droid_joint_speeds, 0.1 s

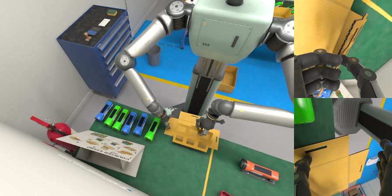R joints 72 32 -125 93 -42 10 -36, 340 -127 845, -35 29 -89, -93 -14 33, 126, tips 0 -70 147, 23 74 146, 0 74 147, -23 74 147. L joints 64 34 -102 120 -65 -50 11, 400 83 943, 33 -11 -94, 87 43 26, 0, tips 0 1 146, 23 -11 109, 0 -11 108, -23 -11 109. Torso joints 919. Base. Camera 808 4 1872, -45 -30 -84, -45 89 -8

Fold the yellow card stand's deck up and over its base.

[0.01, -0.02, 0.00, -0.01, -0.02, 0.01, 0.01, 0.00, 0.000, -0.011, -0.009, 0.000, 0.000, 0.000, 0.000, 0.000, 0.000, 0.000, 0.000, 0.000, 0.00, 0.00, 0.00, 0.00, 0.00, 0.01, -0.01, 1.00, 0.000, 0.000, 0.000, 0.000, 0.000, 0.000, 0.000, 0.000, 0.000, 0.000, 0.000, 0.000, -0.001, 0.000, 0.000, 0.00]
